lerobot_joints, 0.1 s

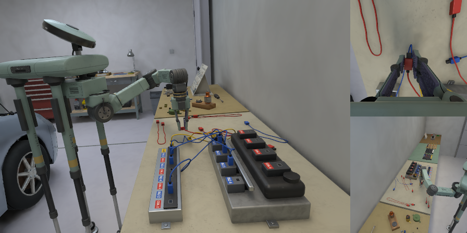R joints -57 110 79 107 68 94 -166, 681 -3 76, 1 1 -100, 92 38 1, 18. Torso joints 592. Base. Camera 977 -1020 447, -29 91 -29, 96 28 -8
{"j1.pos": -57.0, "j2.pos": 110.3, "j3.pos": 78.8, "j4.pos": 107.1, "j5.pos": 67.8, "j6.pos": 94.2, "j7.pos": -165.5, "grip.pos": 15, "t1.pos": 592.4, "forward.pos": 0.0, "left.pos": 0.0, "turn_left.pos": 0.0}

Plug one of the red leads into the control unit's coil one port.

{"j1.pos": -62.9, "j2.pos": 109.8, "j3.pos": 77.0, "j4.pos": 115.9, "j5.pos": 66.6, "j6.pos": 92.6, "j7.pos": -170.4, "grip.pos": 0, "t1.pos": 591.8, "forward.pos": 0.0, "left.pos": 0.0, "turn_left.pos": 0.0}
